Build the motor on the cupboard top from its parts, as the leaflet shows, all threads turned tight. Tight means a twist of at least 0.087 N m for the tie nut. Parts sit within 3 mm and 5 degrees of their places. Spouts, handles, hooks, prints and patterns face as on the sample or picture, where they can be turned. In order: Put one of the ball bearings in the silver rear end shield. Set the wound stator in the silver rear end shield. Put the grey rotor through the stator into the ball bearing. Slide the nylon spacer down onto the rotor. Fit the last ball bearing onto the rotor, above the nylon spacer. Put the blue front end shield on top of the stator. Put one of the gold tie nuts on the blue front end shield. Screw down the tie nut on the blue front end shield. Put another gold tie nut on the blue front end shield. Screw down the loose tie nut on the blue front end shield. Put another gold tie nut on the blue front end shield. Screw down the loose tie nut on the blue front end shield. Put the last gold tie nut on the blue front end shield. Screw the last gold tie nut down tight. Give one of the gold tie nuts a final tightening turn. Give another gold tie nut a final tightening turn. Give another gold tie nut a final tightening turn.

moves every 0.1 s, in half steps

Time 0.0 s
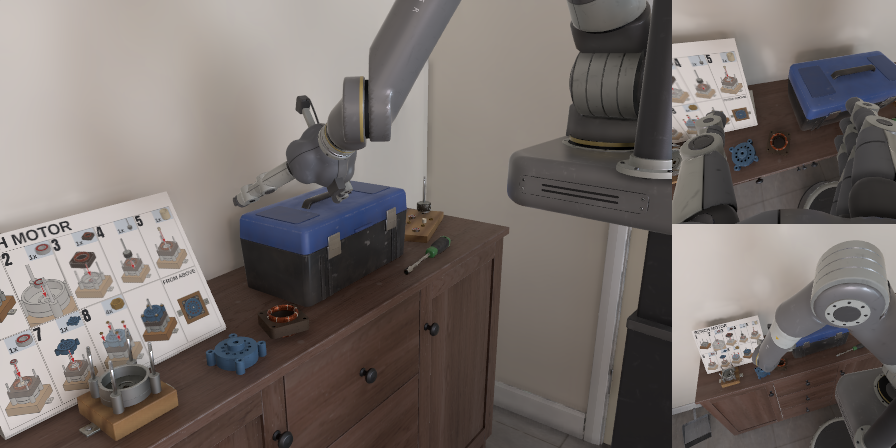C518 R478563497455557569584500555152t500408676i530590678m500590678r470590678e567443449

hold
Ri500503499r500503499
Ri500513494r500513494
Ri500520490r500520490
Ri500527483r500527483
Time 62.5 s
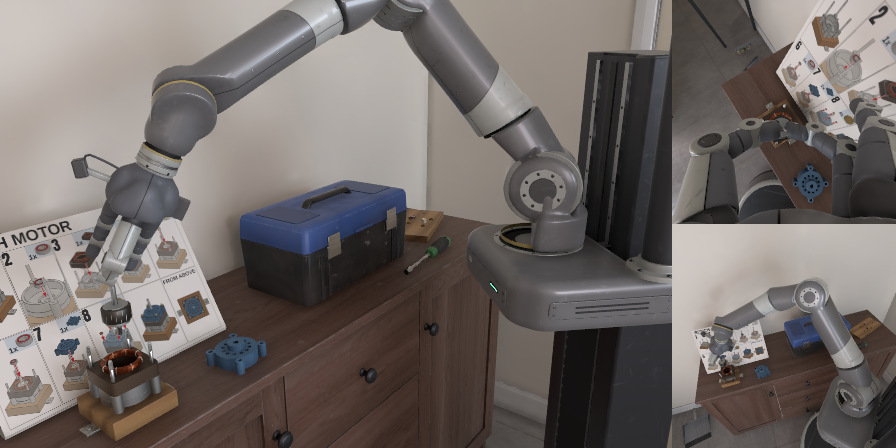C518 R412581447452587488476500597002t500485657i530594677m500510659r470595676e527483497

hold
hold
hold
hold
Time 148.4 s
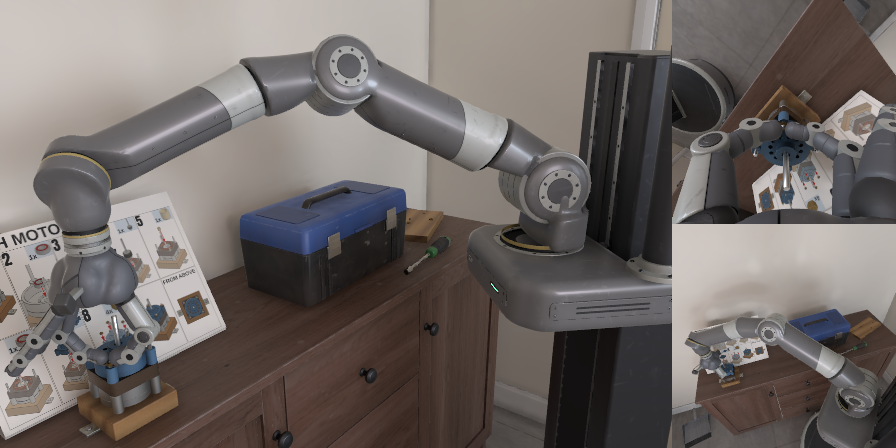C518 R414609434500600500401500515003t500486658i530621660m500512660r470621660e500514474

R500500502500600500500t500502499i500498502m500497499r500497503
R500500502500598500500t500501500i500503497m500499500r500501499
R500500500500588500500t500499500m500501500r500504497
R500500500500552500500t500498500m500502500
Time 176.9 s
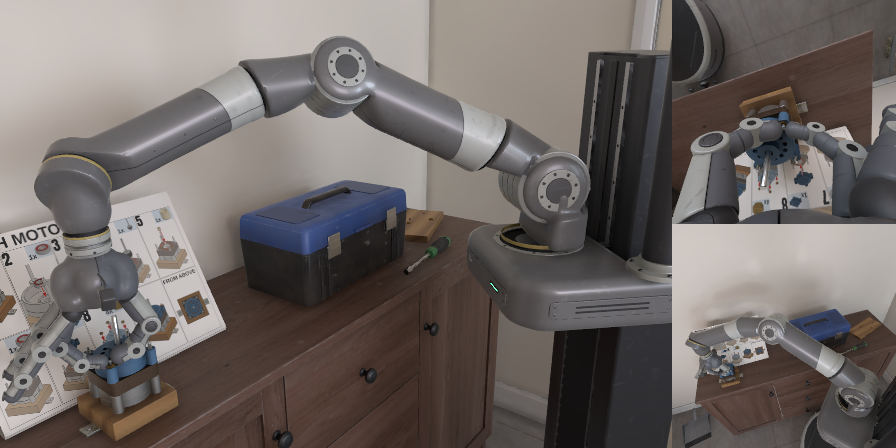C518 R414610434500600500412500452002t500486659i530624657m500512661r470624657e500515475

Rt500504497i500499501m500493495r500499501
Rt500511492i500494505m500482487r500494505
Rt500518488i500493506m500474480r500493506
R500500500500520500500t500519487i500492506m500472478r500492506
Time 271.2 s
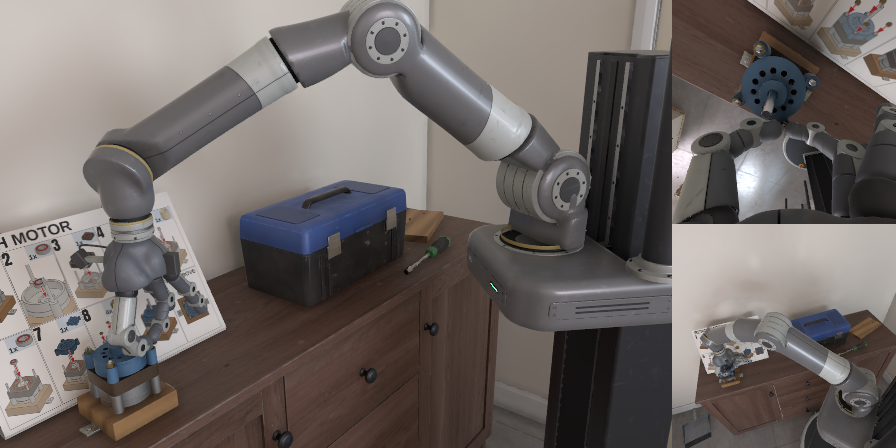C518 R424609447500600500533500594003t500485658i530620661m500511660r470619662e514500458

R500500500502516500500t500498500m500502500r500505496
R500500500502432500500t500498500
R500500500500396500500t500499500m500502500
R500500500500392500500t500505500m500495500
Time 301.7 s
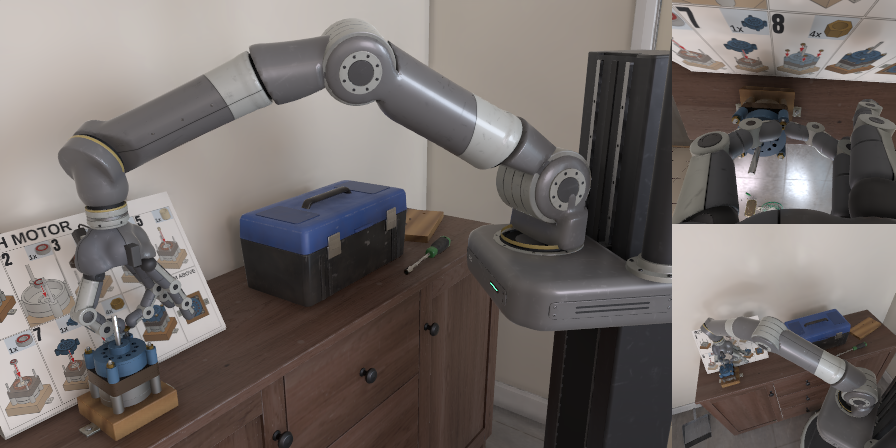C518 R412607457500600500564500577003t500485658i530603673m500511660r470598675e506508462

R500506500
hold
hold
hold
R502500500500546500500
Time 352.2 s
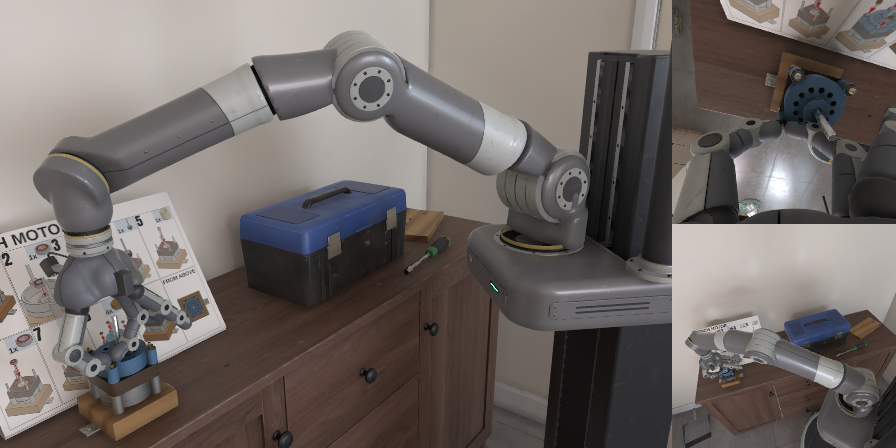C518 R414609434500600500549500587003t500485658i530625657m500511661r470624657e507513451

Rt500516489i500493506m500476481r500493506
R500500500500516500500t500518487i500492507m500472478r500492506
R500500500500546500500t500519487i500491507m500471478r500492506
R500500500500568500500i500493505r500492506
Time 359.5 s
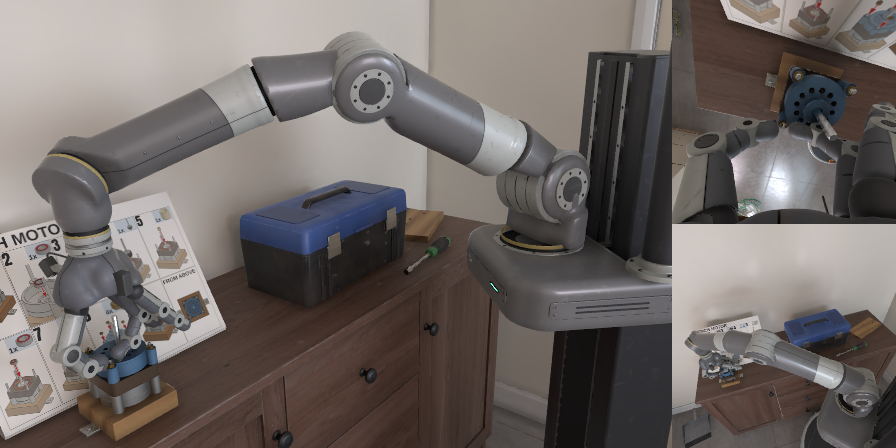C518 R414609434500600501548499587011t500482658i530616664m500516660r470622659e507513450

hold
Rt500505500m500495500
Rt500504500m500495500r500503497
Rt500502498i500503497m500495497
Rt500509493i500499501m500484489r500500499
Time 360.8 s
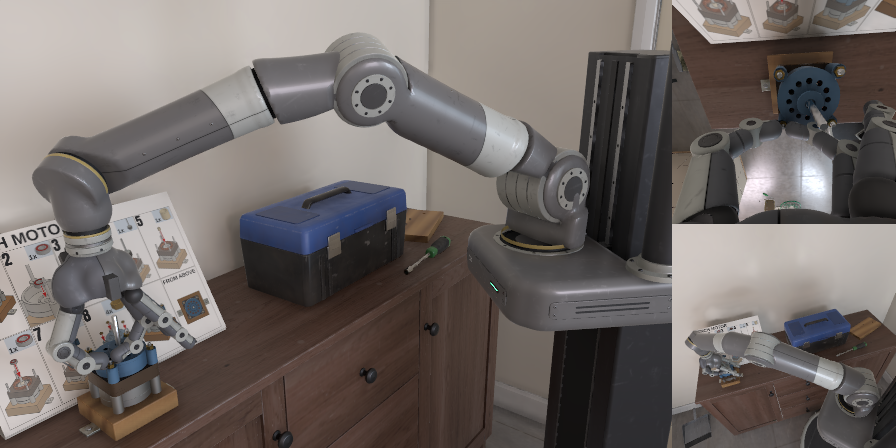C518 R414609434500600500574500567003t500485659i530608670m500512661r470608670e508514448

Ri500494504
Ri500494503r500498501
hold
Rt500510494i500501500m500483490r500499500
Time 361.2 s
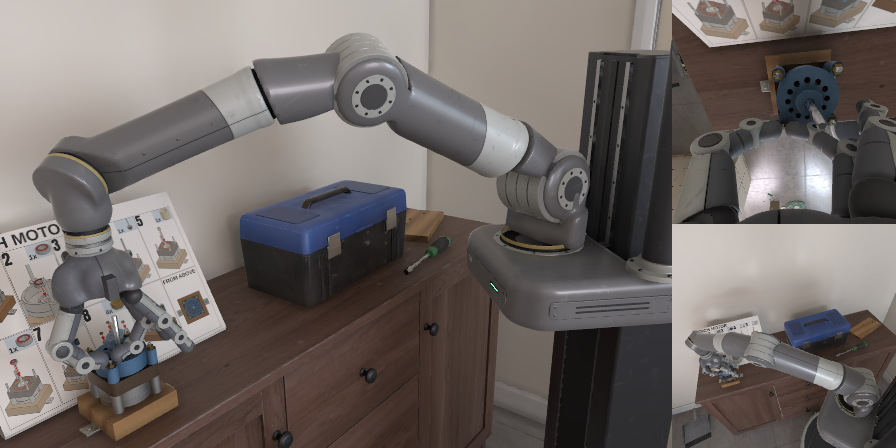C518 R414609434500600500575500566003t500485659i530601674m500512661r470605672e508514448

Rt500499500i500504498m500499500r500502499
Rt500498500m500501500
Rt500497500i500502499m500503500
Rt500496500i500504498m500505500
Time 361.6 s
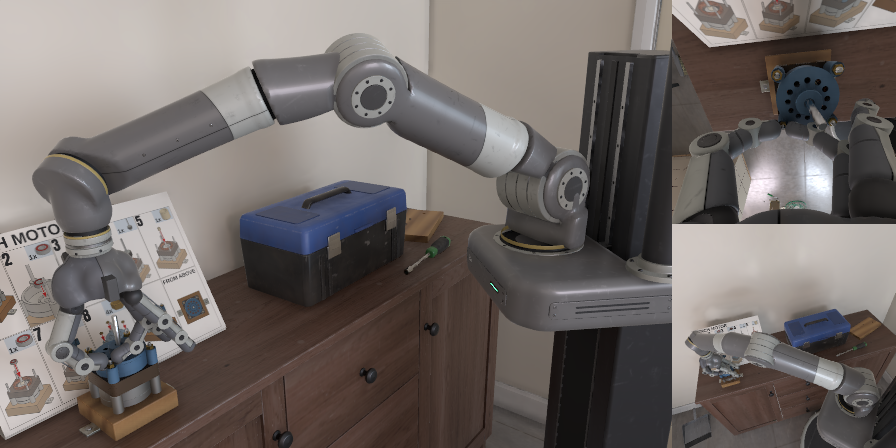C518 R414610434500600500575500566006t500484659i530601675m500512661r470607671e508514448

Ri500506496r500505497
Rt500499499i500510493r500510493
Ri500516488m500500499
Ri500515489r500508494
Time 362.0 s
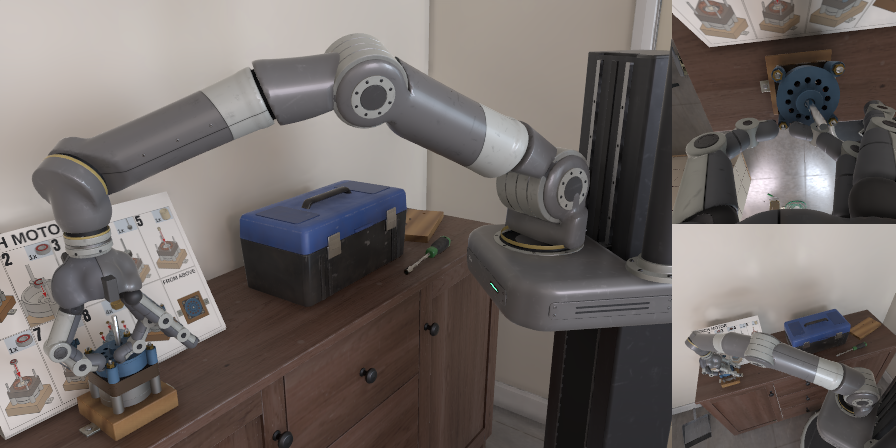C518 R414610434500600500575500566012t500481658i530612667m500516661r470615665e508514448

Ri500511491r500506495
Ri500506495r500505495
Ri500503497r500505496
hold
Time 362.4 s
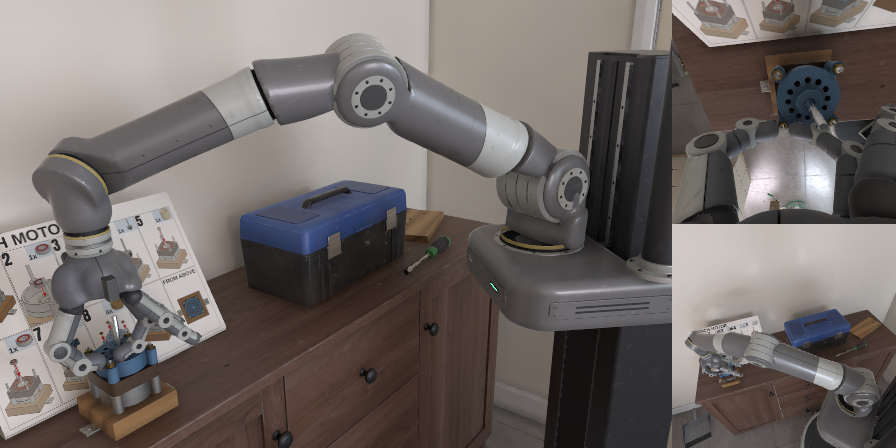C518 R414610434500600500575500566011t500481658i530622659m500516660r470618663e508514448

R502490500m500501500r500506494
R502474502i500504496
R506468505500490500500r500505496
R509478511500476500500r500503497
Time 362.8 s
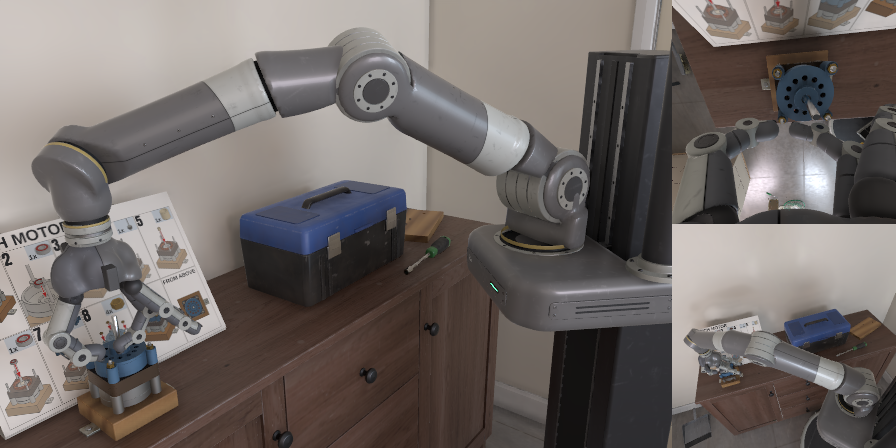C518 R414605435500600500573500568012t500481658i530622660m500516660r470620661e509511449

R509492513500466500500
R509498513500464500500r500505496
R511500513500464498500r500503497
R511500511500464500500e502484520
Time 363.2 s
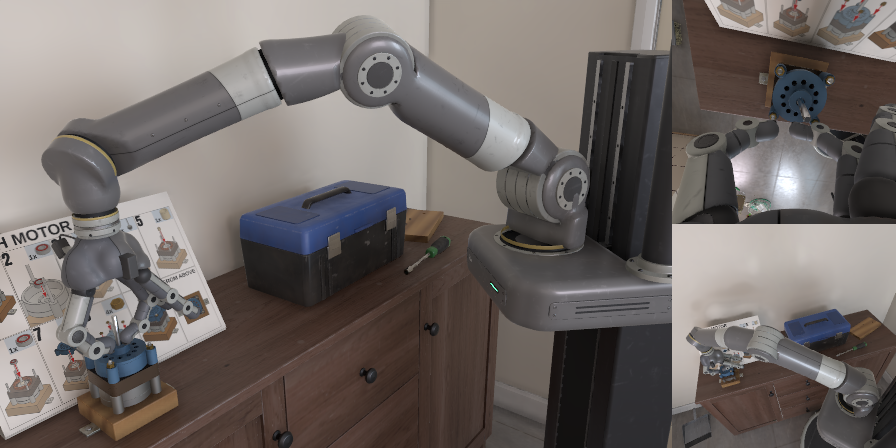C518 R417604438500600500552500585012t500481658i530622660m500517660r470621661e510508451

R507498509500464500500r500505496
R509498511500464500500r500505496
R507500509500464500500
R509500509500464500500r500503497
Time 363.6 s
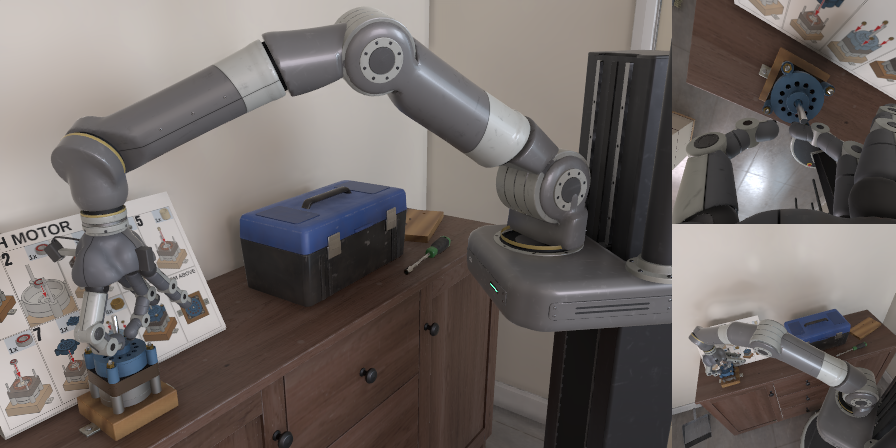C518 R418604440500600500526500597012t500481658i530622660m500517660r470623658e511504455

R507500511500464500500
R507500509500464500500
R507500509500464498500
R507500509500464498500
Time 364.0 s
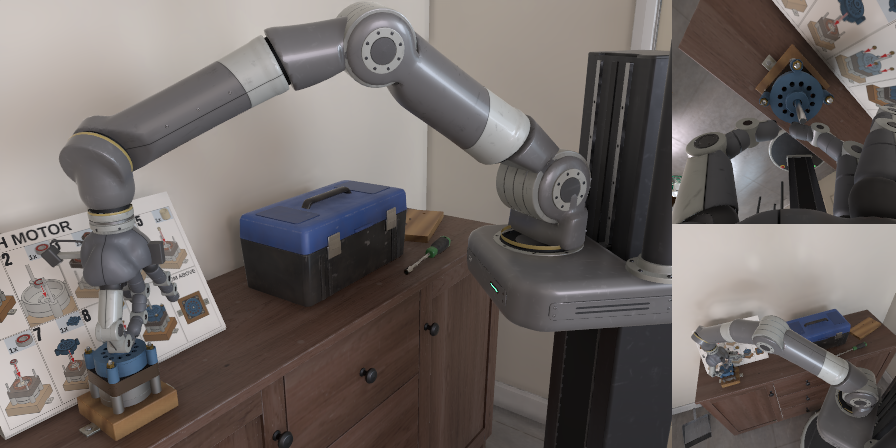C518 R420604442500600500497500600012t500481658i530622660m500517660r470624657e512502458

R507500511500464500500
R509500509500464500500
R509498509500464500500
R509500509500464500500
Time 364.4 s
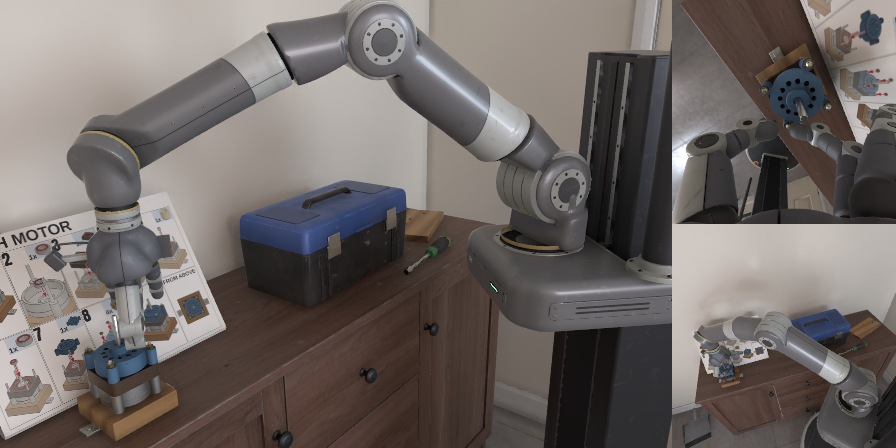C518 R422604444500600500469500595012t500481658i530622660m500517660r470625657e513500461

R509500511500464500500
R507500511500464500500
R507504511500464500500
R507510509500464500500
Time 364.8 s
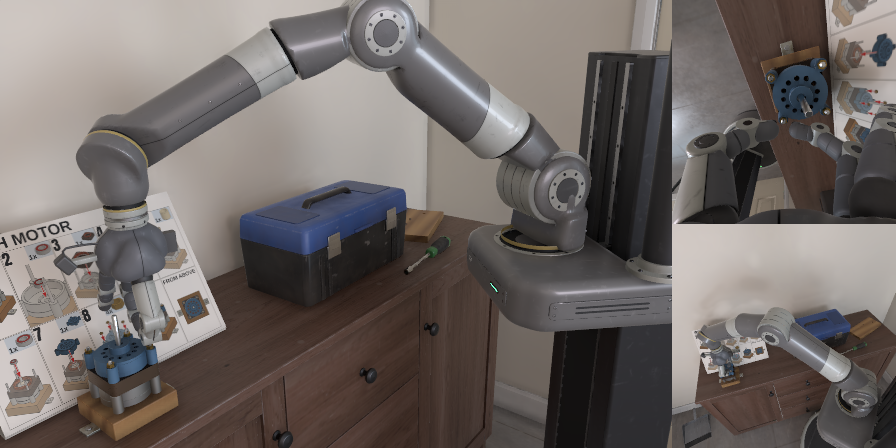C518 R423604446500600500443499582012t500481658i530622660m500517660r470625657e513498464

R507518507500470500500
R504526502500480498500
R500524500500488498500
hold
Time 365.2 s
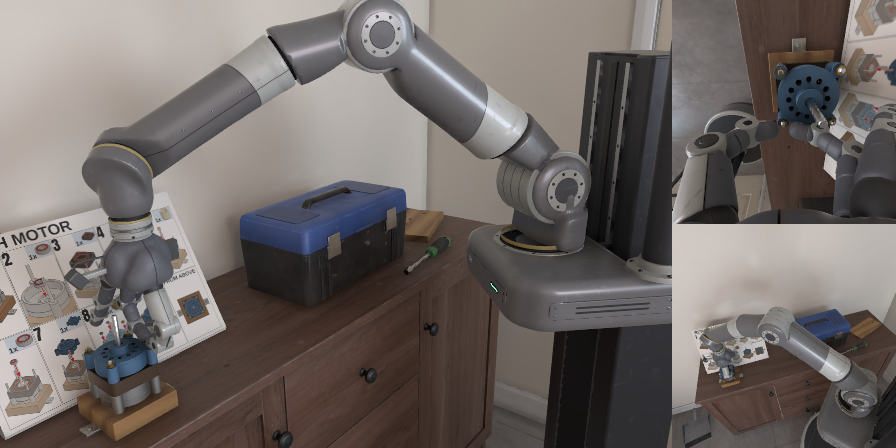C518 R424609447501600500430500571012t500481658i530622660m500517660r470625657e512499466

R500500502
hold
R500500500
R500500500500496500500
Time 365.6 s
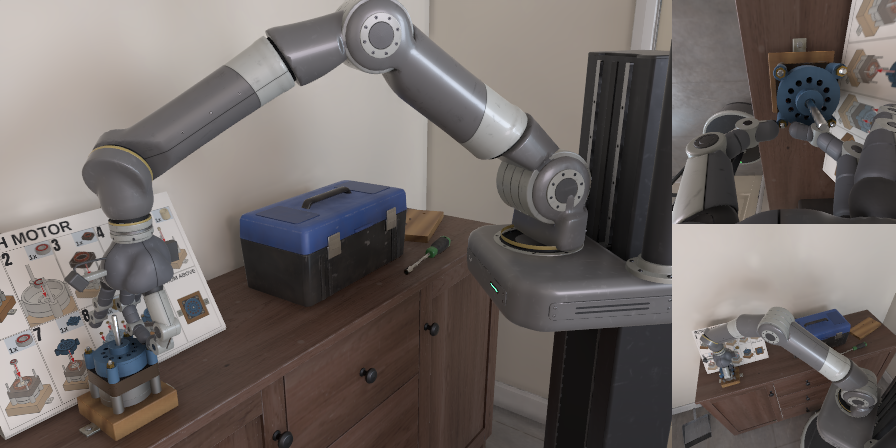C518 R424609447500600500430500571012t500481658i530622660m500517660r470625657e512499466

R500500498500486500500
R500500498500484500500t500505500i500503497m500495500
R500500500500490500500
R500500500m500495500
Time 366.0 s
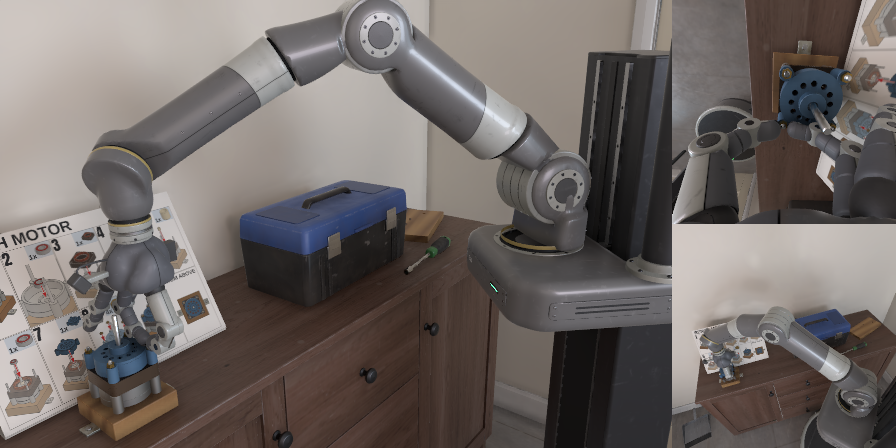C518 R424610447500600500423500564006t500484658i530621660m500513660r470625657e512499466

Rt500504500m500495500
Rt500499500m500495500
Rt500502498i500503497m500494497r500499501
Rt500510493i500500499m500484489r500494505
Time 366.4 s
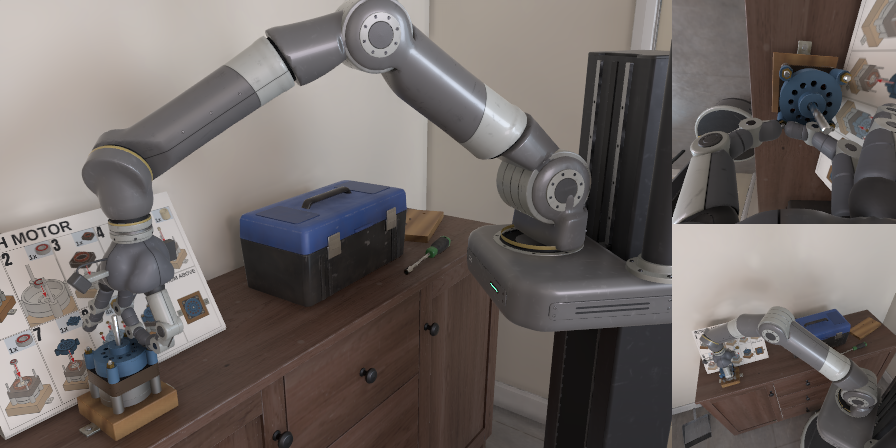C518 R424609447500600500423500564002t500485658i530621661m500511661r470624657e512499466

Rt500517489i500497503m500475481r500493506
R500500500500518500500t500518487i500494504m500472478r500492506
R500500500500548500500t500520487i500494504m500471478r500492506
R500500500500568502500i500493505r500492506
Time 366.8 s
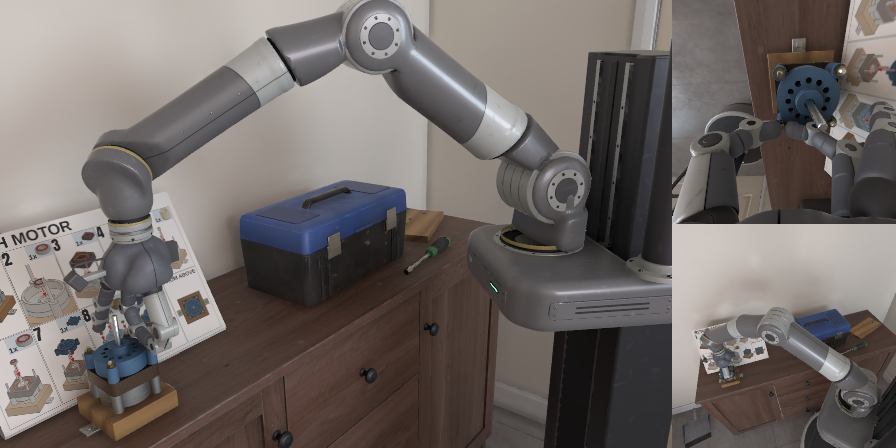C518 R424609447500600500436500576002t500485658i530613666m500511661r470615664e512499465

R500500500500574502500i500492505r500492505
R500500500500576500500i500492505m500470477r500492505
R500500500500576500500i500493504r500492505
R500500500500556500500i500493504r500492505
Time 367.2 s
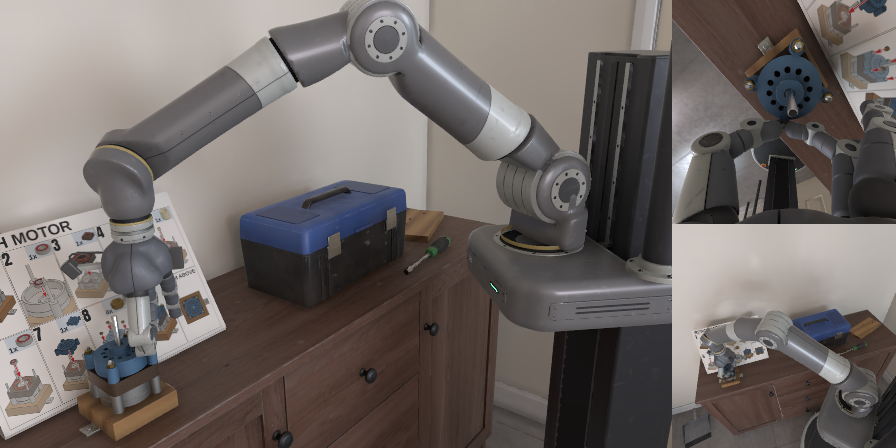C518 R424609447500600500489500599002t500486659i530605672m500511661r470606671e514499460

R500500500500526500500i500494503r500492505
hold
Ri500496501r500496502
Ri500496501r500499500
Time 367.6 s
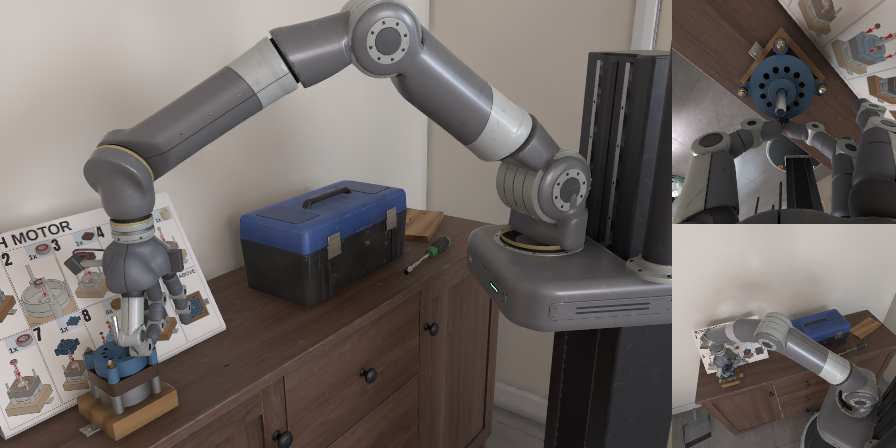C518 R424609447500600500500500600002t500486659i530596675m500511661r470597675e514499459

Rt500510494i500499500m500483490
Rt500499500i500503499m500499500r500502499
Rt500498500m500501500
Rt500497500m500503500r500501500
Rt500496500m500505500
Ri500507496m500505500r500507496
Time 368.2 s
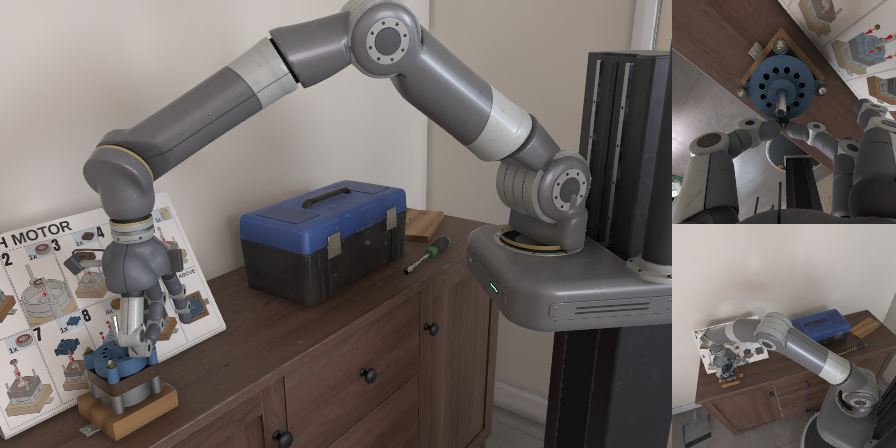C518 R424609447500600500500500600007t500483659i530599674m500513661r470599675e514499459

Ri500515491m500503499r500515491
Rt500500499i500516490r500516490
Ri500515489m500500499r500514490
Ri500511491r500509493
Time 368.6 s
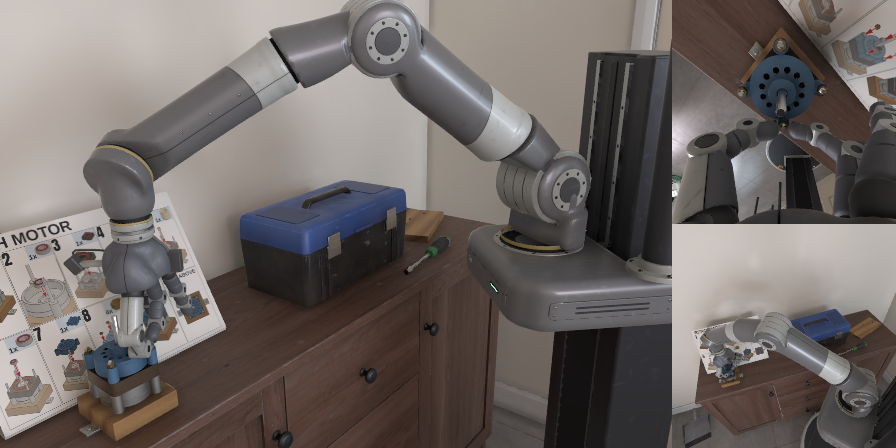C518 R424609447500600500500500600011t500482658i530616664m500516660r470616665e514499459

Ri500508494r500507494
Ri500505496r500506495
hold
Rr500504496
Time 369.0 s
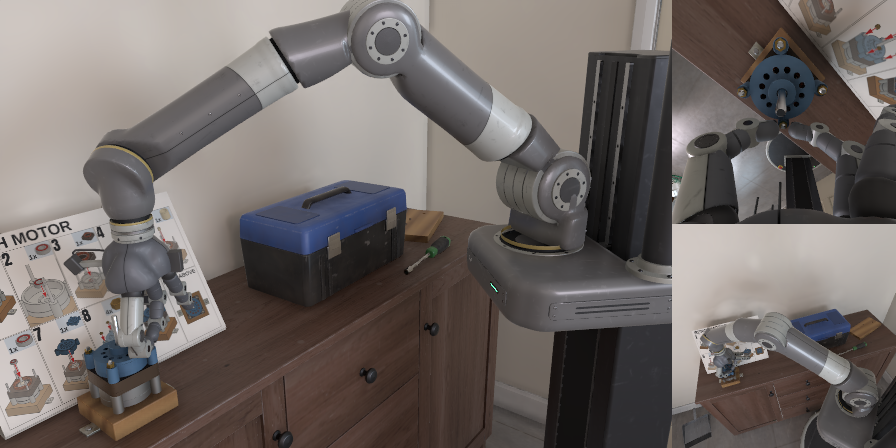C518 R424609447500600500500500600011t500482658i530623659m500516660r470623659e514499459

R498500500500498500500i500503497r500502498
Rt500505500i500503497m500495500
hold
Rm500495500
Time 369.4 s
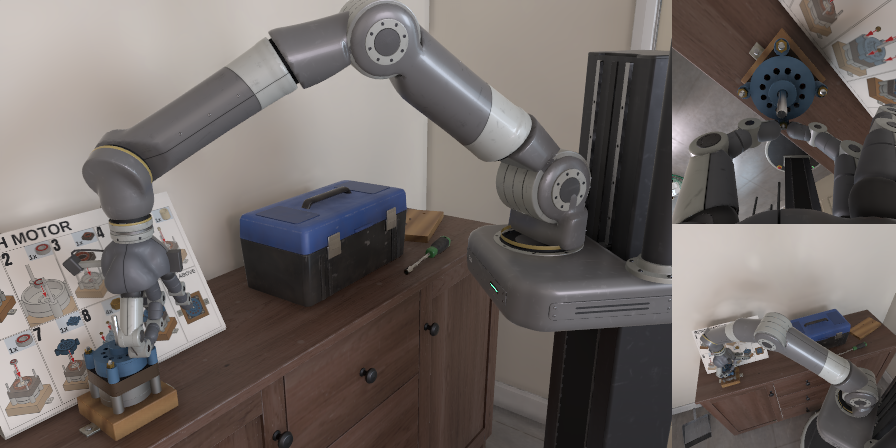C518 R424609447500600500499500600005t500485658i530621660m500513660r470622659e514500459

Rt500504500m500495500
Rt500500499m500499499
Rt500506496i500502498m500488493r500500499
Rt500513491i500499501m500478485r500497502
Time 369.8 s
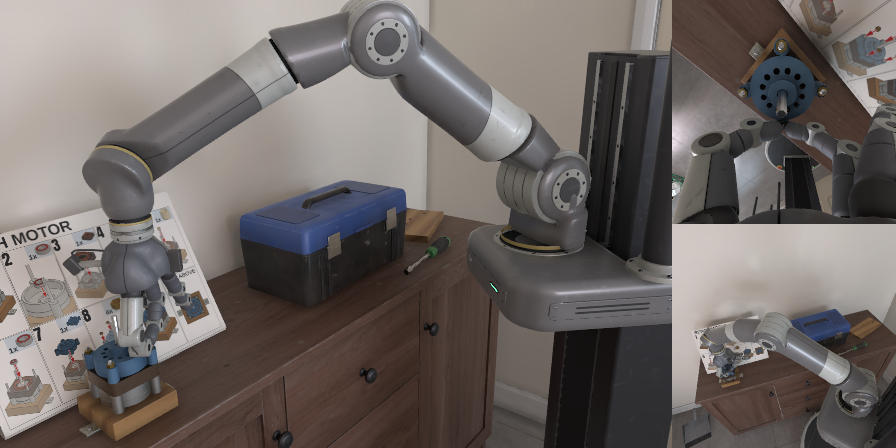C518 R424609447500600500499500600002t500486658i530620661m500511661r470620661e514500459

Rt500518487i500495504m500471478r500494505
R500500500500512500500i500493505r500494504
R500500500500536500500t500519487i500492506m500470477r500495503
R502500500500552500500i500492505r500496502
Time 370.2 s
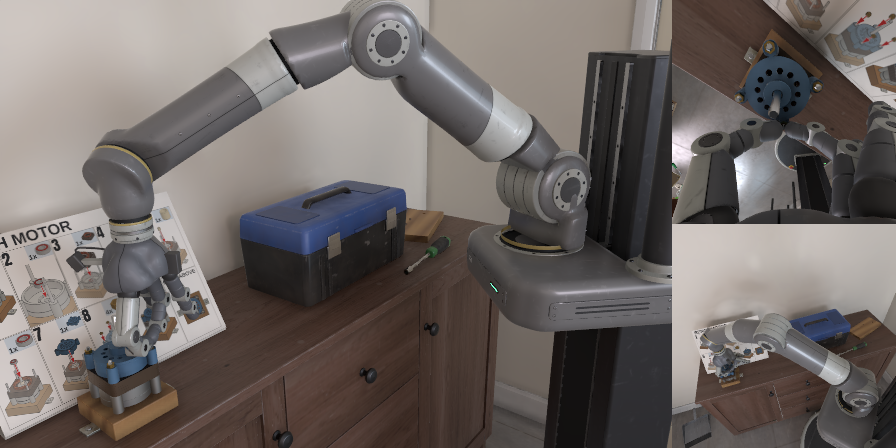C518 R424609447500600500518500598002t500486658i530612667m500511661r470607671e514500458

R502500500500556500500i500492505
R500500500500556498500
R500500500500556498500i500493504r500504497
R500500500500542500500
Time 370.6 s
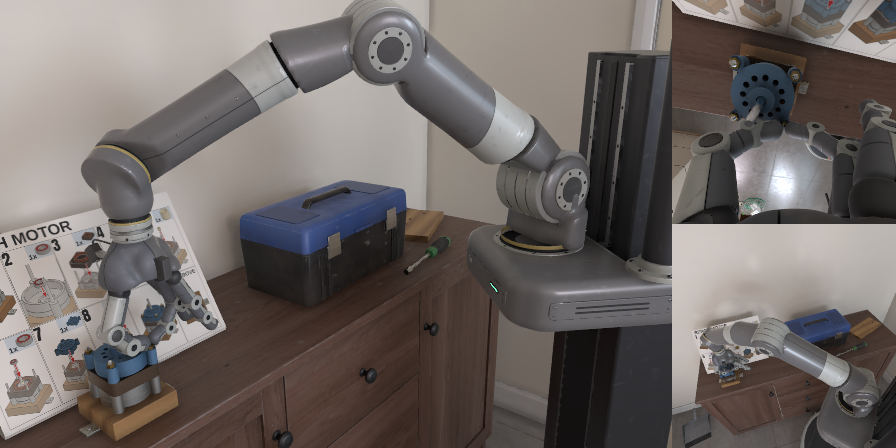C518 R424609447500600500556500583002t500486658i530603673m500512661r470603674e514501454

R500500500502520500500
Ri500496502
R500502500500500500500
hold
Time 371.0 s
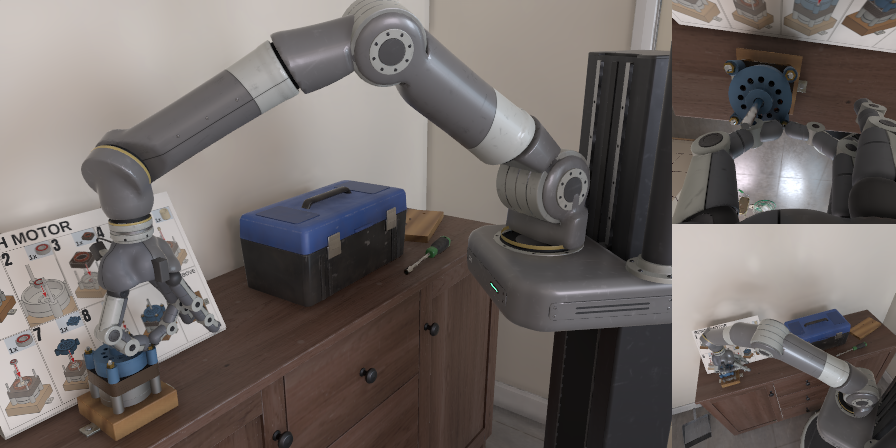C518 R424609447500600500560500580002t500486658i530599675m500511661r470602674e515501453

Ri500498501
Rt500510494i500499500m500483490r500503498
Rt500499500i500501500m500499500r500501500
Rt500498500m500501500
Rt500497500m500503500r500501499
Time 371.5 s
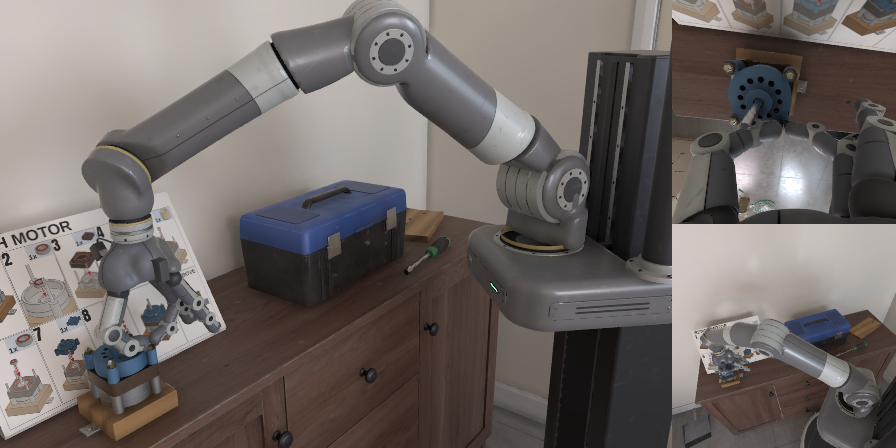C518 R424610447500600500560500580003t500485658i530600675m500512661r470602674e515501453

R500500500t500496500m500505500
Ri500501499m500505500
Ri500511493m500503500r500512493
Ri500518488m500501500r500515490
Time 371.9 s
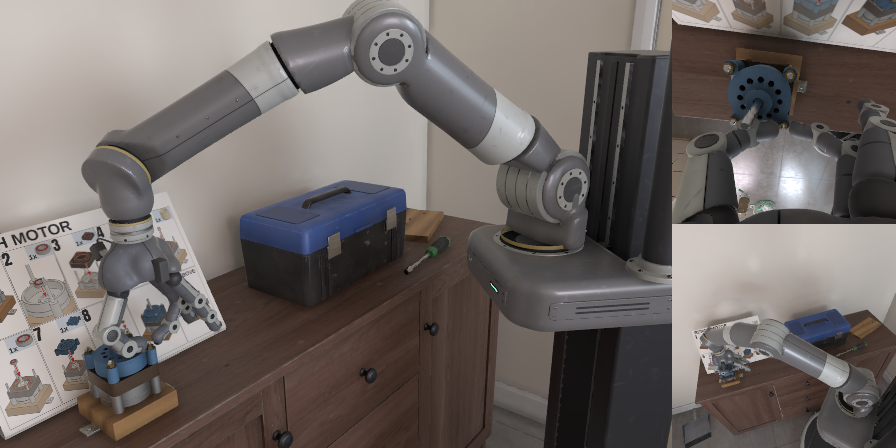C518 R424610447500600500560500580012t500482658i530605671m500517661r470607670e515501453

Ri500519487r500514490
Ri500514489m500499499r500512491
Ri500508493r500509493
Ri500505496
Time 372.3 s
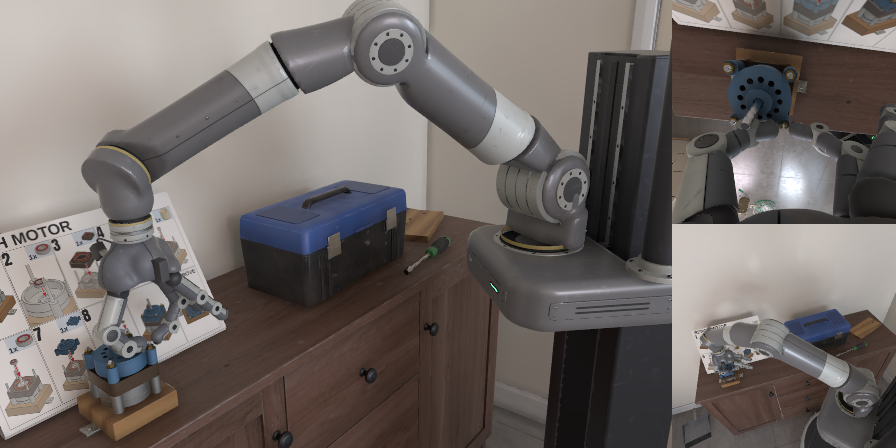C518 R424610447500600500560500580011t500481658i530622659m500516660r470623659e515501453

Rr500503497
R500500500500478500500t500501500
R500500500500440500500r500503497
R500500502500414500500r500504496
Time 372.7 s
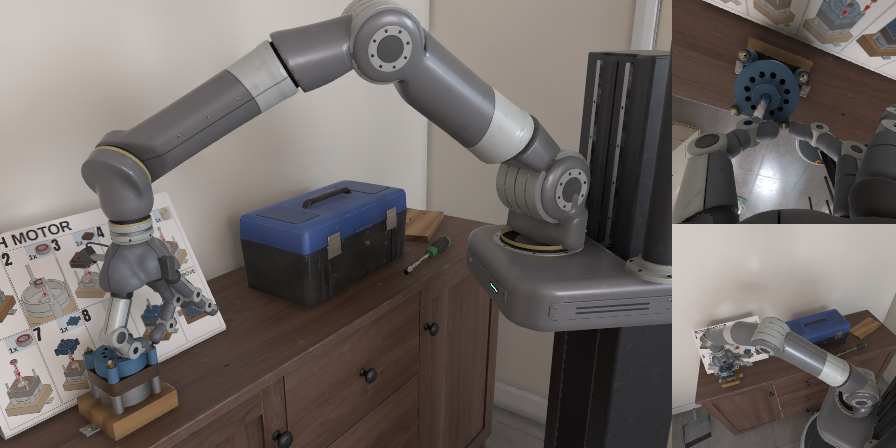C518 R424610447500600500533500594011t500482658i530625657m500516660r470621660e514501455

R500500502500408500500
R500500500500408500500
R500500498500408500500r500503497
R500500500498428500500
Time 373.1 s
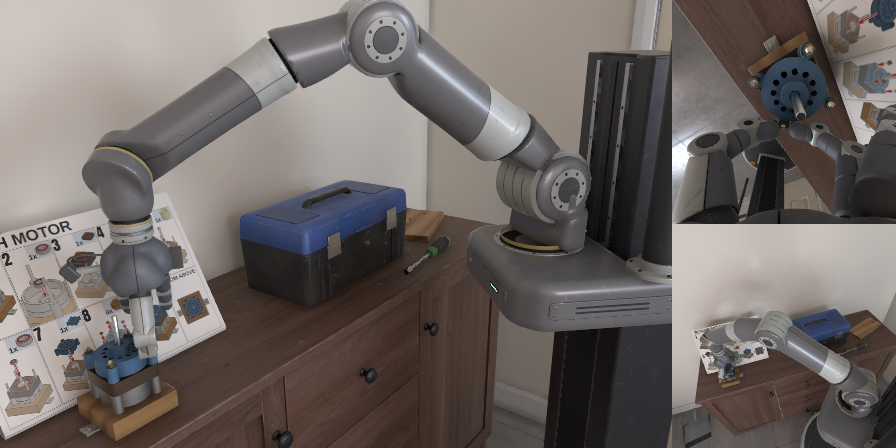C518 R424610447500600500464500593010t500482658i530624657m500516660r470621660e513500461

R500498502498468500500e494498519
R500498500500494500500r500503497
hold
Rt500505500m500495500r500504496
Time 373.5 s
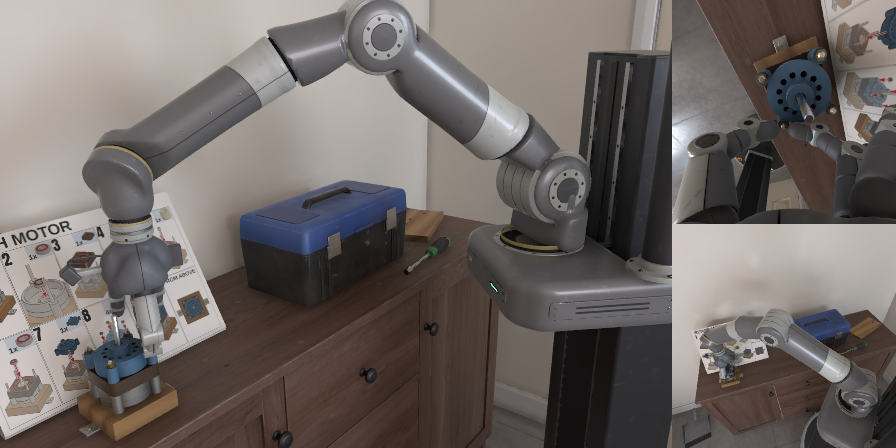C518 R424609446500600500457500590010t500482658i530624657m500516660r470620661e513499463

hold
R500500502t500505500m500495500
Rt500501500m500495500
Rt500502498m500495497
Rt500509494i500497503m500484490r500502499
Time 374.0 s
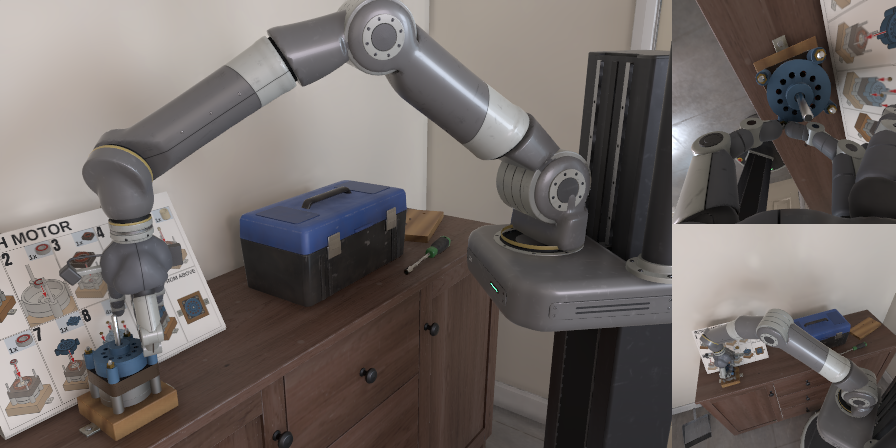C518 R424609447500600500457500590002t500485659i530624657m500511661r470620661e513499463

Rt500516489i500493506m500475482r500498502
Rt500519487i500491507m500472479r500494505
R500500500500518500500t500520487i500492506m500471478r500492506
R500500500500548500500i500492506r500492506
